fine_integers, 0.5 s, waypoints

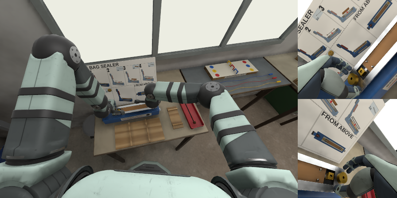R 521 -1 104, 0 1 -100, 97 -25 0, 40, tips 13 13 104, 20 65 105, 6 66 105, -9 34 55. L 455 242 104, -1 0 -100, -97 -23 1, 40, tips 13 -13 104, 20 -66 106, 5 -65 106, -8 -34 55. Base. Head 4 57. Camera 126 6 760, 54 4 -84, 7 -100 0
52130,-84,10436,-24819,-19140,-52,3986,1283,1302,10439,2031,6533,10508,551,6562,10495,-853,3366,5523,45461,24223,10441,24640,-19417,-85,4014,1299,-1270,10442,2033,-6553,10553,506,-6535,10556,-810,-3385,5507,0,0,0,694,9939

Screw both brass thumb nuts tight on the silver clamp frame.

50716,-1878,14681,-24068,-19660,-1545,4169,1283,1203,10439,2031,6632,10508,551,6661,10495,-853,3366,5534,44140,24067,14545,23846,-19941,1611,4195,1246,-1212,10437,2030,-6599,10554,504,-6596,10559,-808,-3385,5517,-1,-2,2,688,9935
